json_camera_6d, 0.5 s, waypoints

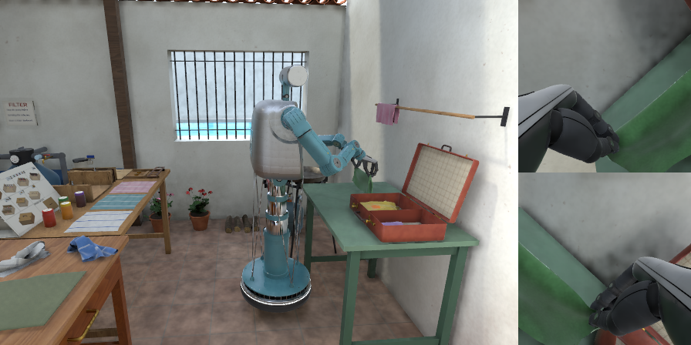R 673 13 1837, 17 94 28, 98 -19 4, 0, tips 15 37 125, 22 51 126, 4 50 125. L 654 -42 2034, 17 94 28, -98 19 -4, 0, tips 14 -39 125, 20 -45 124, 4 -51 125. Base. Camera 682, 0 -96 -27
{"right": {"position": [0.673, 0.013, 1.837], "rotation": [-0.087, -0.267, 0.960, 0.981, -0.190, 0.036], "gripper": 0.000, "thumb": [0.015, 0.037, 0.125], "index": [0.022, 0.051, 0.126], "middle": [0.004, 0.050, 0.125]}, "left": {"position": [0.654, -0.042, 2.034], "rotation": [0.090, 0.272, -0.958, -0.981, 0.189, -0.038], "gripper": 0.000, "thumb": [0.014, -0.039, 0.125], "index": [0.020, -0.045, 0.124], "middle": [0.004, -0.051, 0.125]}, "base": [0.000, 0.000, 0.000]}

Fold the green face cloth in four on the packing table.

{"right": {"position": [0.668, 0.039, 1.843], "rotation": [-0.087, -0.275, 0.958, 0.981, -0.192, 0.034], "gripper": 0.000, "thumb": [0.019, 0.067, 0.112], "index": [0.019, 0.032, 0.117], "middle": [0.005, 0.040, 0.120]}, "left": {"position": [0.651, -0.016, 2.040], "rotation": [0.090, 0.272, -0.958, -0.981, 0.189, -0.038], "gripper": 0.000, "thumb": [0.018, -0.067, 0.111], "index": [0.018, -0.031, 0.116], "middle": [0.005, -0.041, 0.120]}, "base": [0.000, 0.000, 0.000]}
